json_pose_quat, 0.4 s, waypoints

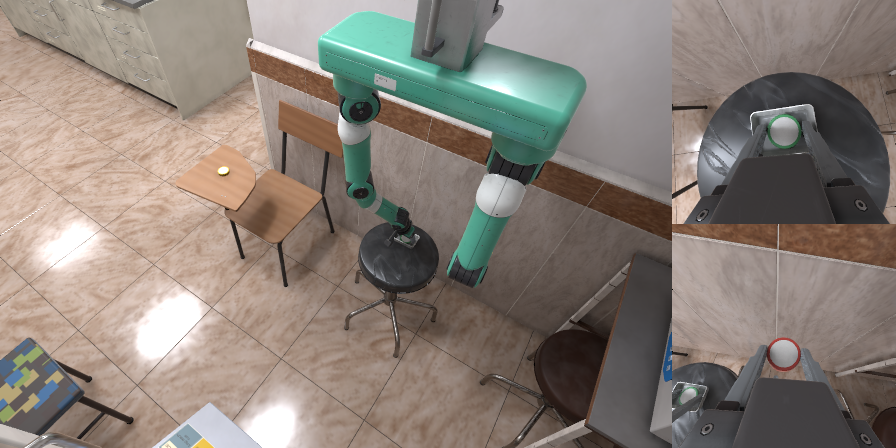R 290 -178 809, 69 4 -72, 7 -100 1, 49. L 195 71 583, 40 -3 -91, -7 -100 0, 53. Base. Camera -732 -248 1880, 50 36 -79, 57 -82 -2
{"right": {"position": [0.290, -0.178, 0.809], "rotation": [0.010, -0.928, -0.035, -0.372], "gripper": 0.049}, "left": {"position": [0.195, 0.071, 0.583], "rotation": [0.008, 0.978, -0.033, 0.207], "gripper": 0.053}, "base": [0.000, 0.000, 0.000]}

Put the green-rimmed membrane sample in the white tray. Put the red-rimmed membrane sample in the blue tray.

{"right": {"position": [0.297, -0.312, 0.824], "rotation": [-0.099, -0.890, 0.173, -0.409], "gripper": 0.047}, "left": {"position": [0.190, 0.059, 0.644], "rotation": [0.028, 0.974, -0.052, 0.219]}}
